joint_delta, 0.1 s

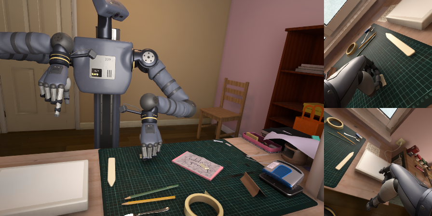R joints 94 36 -85 123 -116 91 -96, 472 -80 186, -7 0 -100, 100 3 -7, 70, tips 15 -12 123, 15 102 125, 6 43 75, -10 40 66, -21 39 59. L joints 25 43 -39 121 23 -85 50, 488 205 -1, -3 0 -100, -100 -4 3, 0, tips 17 -38 107, 20 -49 107, 7 -43 71, -10 -40 63, -21 -39 56. Torso joints 580. Camera 1128 141 384, -95 17 -27, 15 99 9

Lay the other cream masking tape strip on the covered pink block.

R500500500500500500500501t500500500i500503499m500501500r500500500l500500500 L503500502503503495500501t502486492i502511492m500500498r500500498l501500499
